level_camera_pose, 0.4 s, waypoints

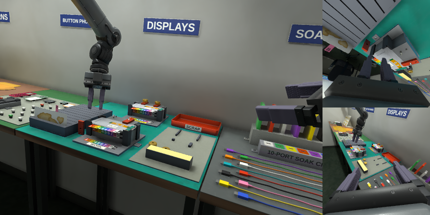R 241 66 391, -45 26 85, 76 -38 52, 94. L -223 209 730, 6 88 -46, 98 5 22, 28. Base. Camera 316, 3 25 97, 99 -10 0
R560516348455526585576462552094 L444552432506588454598505522028 B500500500

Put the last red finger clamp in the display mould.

L437555431487579440598500479028
